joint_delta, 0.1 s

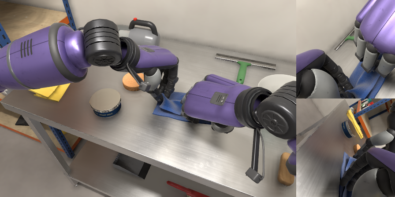R joints 66 33 -56 105 62 -65 -27, 826 -94 29, 44 -2 -90, 18 98 6, 41, tips 27 48 217, 37 116 219, 7 116 219, -22 116 213, -48 120 191. L joints 80 28 -69 99 49 -75 45, 865 79 52, 8 -3 -100, -93 36 -8, 0, tips 26 -73 217, 37 -99 220, 7 -97 219, -21 -94 213, -48 -98 191. Torso joints 395. Camera 350 -120 620, 62 30 -73, 40 -92 -4

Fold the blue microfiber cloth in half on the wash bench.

R501499497498498497500501t500500500i501502501m500500500r500500500l500500500 L523470501441558459466500t501495498i500504499m500499500
